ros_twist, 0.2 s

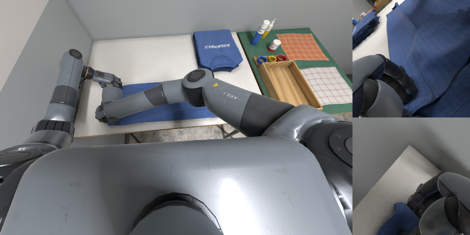R 352 342 18, 0 -2 -100, -3 100 -2, 31, tips 17 24 123, 26 71 125, 6 71 125, -15 71 121. L 551 350 19, 1 -6 -100, -9 99 -6, 33, tips 17 -23 123, 26 -72 124, 6 -72 125, -15 -71 121. Base. Head -3 69. Camera 104 -4 630, 36 -2 -93, -6 -100 0

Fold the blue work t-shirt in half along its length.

right_twist: {linear: {x: -0.001, y: -0.010, z: 0.001}, angular: {x: 0.00, y: 0.00, z: 0.00}}
right_gripper: {position: 0.017}
right_thumb: {thumb_x: 0.007, thumb_y: 0.067, thumb_z: -0.016}
right_index: {index_x: -0.003, index_y: -0.032, index_z: -0.009}
right_middle: {middle_x: 0.000, middle_y: -0.015, middle_z: -0.007}
right_ring: {ring_x: 0.003, ring_y: -0.011, ring_z: 0.000}
left_twist: {linear: {x: 0.000, y: -0.008, z: 0.004}, angular: {x: 0.00, y: 0.00, z: 0.00}}
left_gripper: {position: 0.007}
left_thumb: {thumb_x: 0.010, thumb_y: -0.084, thumb_z: -0.026}
left_index: {index_x: -0.005, index_y: 0.048, index_z: -0.011}
left_middle: {middle_x: 0.000, middle_y: 0.026, middle_z: -0.012}
left_ring: {ring_x: 0.001, ring_y: 0.005, ring_z: 0.000}
cmd_vel: {linear: {x: 0.000, y: 0.000}, angular: {z: 0.00}}
head: {pan: 0.00, tilt: 0.00}
